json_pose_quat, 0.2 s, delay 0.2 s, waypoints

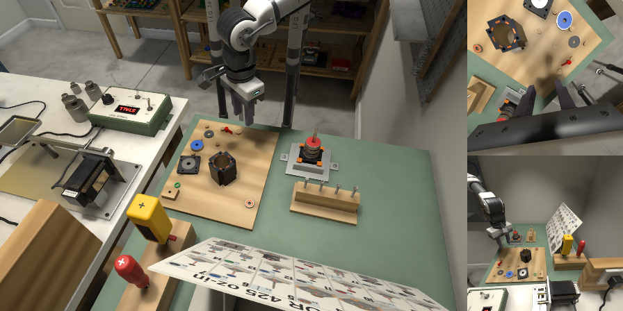R 605 97 122, -1 1 -100, -62 -78 0, 39. Base. Camera 1103 255 612, -58 -23 -78, -29 96 -7
{"arm": {"position": [0.605, 0.097, 0.122], "rotation": [0.003, -0.944, 0.330, 0.005], "gripper": 0.039}, "base": [0.000, 0.000, 0.000]}

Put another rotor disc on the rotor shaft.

{"arm": {"position": [0.602, 0.003, 0.082], "rotation": [0.003, -0.991, 0.131, 0.002]}}
